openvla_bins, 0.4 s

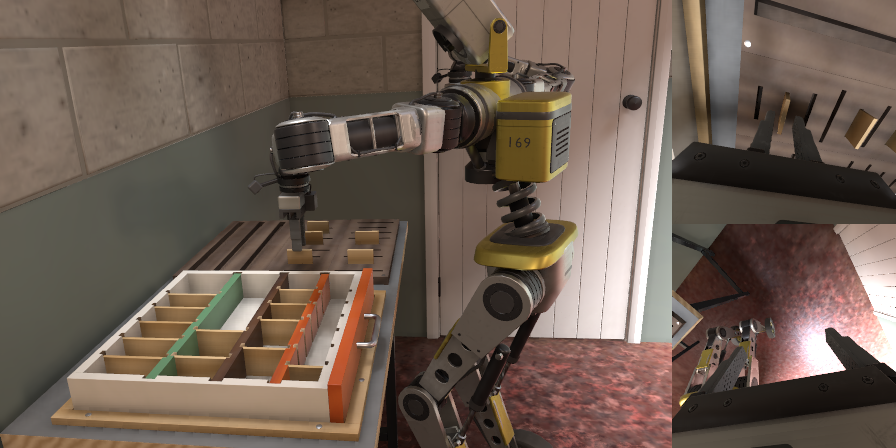R 369 -299 1705, 6 95 30, 58 -28 77, 110. L -81 42 1256, 6 95 30, 16 -30 94, 26. Base. Camera 455, -6 -95 -30

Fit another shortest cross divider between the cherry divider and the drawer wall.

128 128 128 128 128 128 255 129 143 133 128 128 128 60 128 128 128
